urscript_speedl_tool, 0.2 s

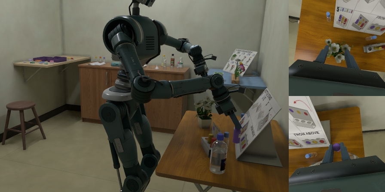R 396 383 1030, 52 85 -9, -16 -1 -99, 22. L 380 312 1509, 40 91 -14, -35 0 -94, 50. Base. Camera 576, 1 25 97, 100 -2 0

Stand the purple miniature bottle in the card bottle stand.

speedl(in_tool([-0.084, -0.173, -0.164, 0.24, 0.01, -0.39]), a=5) # right
rq_move(254) # right
speedl(in_tool([0.000, 0.000, 0.000, 0.00, 0.00, 0.00]), a=5) # left
rq_move(138) # left
set_base([0.000, 0.000, 0.00])
